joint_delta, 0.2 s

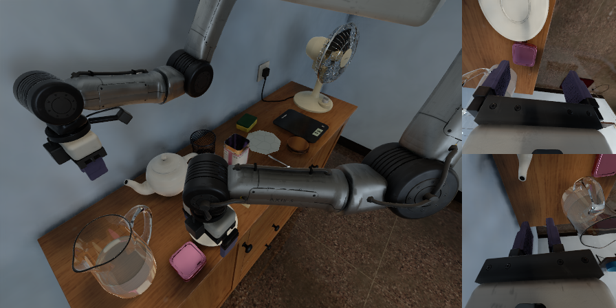R joints 21 8 -7 88 11 -107 2, 522 -255 1048, 0 0 -100, -7 100 0, 27. L joints 21 6 -50 84 19 -93 49, 421 11 963, 0 0 -100, -1 100 0, 94. Torso joints 630. Base. Camera 562 175 1418, -55 -45 -70, -67 74 4

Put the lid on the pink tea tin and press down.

R498500500502500499500500 L498500500502500500501500 B528500500
